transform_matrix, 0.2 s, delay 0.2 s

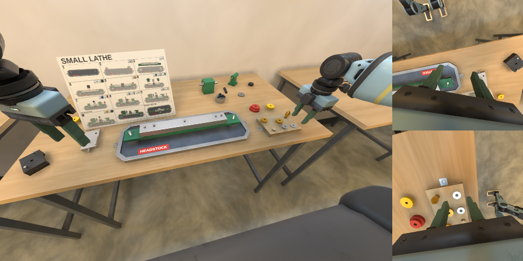R 518 -539 76, 1 1 -100, -100 -5 -1, 42. L 468 238 194, 1 -1 -100, 42 91 0, 65. Base. Head -13 46. Camera 196 -17 441, 67 -15 -72, -22 -98 0
right matrix: 0.046 -0.999 0.013 0.518 -0.999 -0.046 0.009 -0.539 -0.008 -0.014 -1.000 0.076; gripper: 0.042
left matrix: -0.909 0.416 0.009 0.468 0.416 0.909 -0.007 0.238 -0.011 -0.003 -1.000 0.194; gripper: 0.065
base: 0.000 0.000 0.000
head: -0.219 0.808

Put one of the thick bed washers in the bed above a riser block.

right matrix: 0.050 -0.999 0.013 0.519 -0.999 -0.050 0.009 -0.540 -0.009 -0.014 -1.000 0.072
left matrix: -0.909 0.416 0.009 0.469 0.416 0.909 -0.007 0.238 -0.011 -0.003 -1.000 0.194
